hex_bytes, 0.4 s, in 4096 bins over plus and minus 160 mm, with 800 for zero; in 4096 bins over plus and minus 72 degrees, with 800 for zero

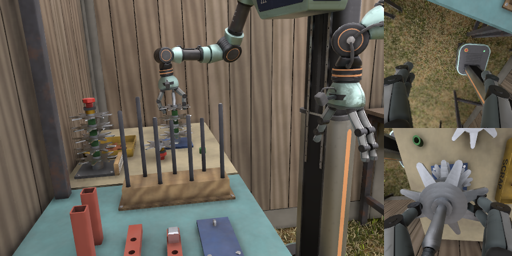R -101 253 1323, 10 100 2, -99 10 -8, 75, tips 0 -53 146, 12 39 146, -12 38 146. L 336 234 667, 0 100 0, -36 0 93, 126, tips 0 75 145, 12 -74 147, -12 -74 147. Base. Camera 422, -1 25 97, 100 5 0

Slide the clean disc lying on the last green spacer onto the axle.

7FE80D84E8008008006DD80071C80380089F80A8008B18137FD7FB801800800800000800800800800800800800800800800800800
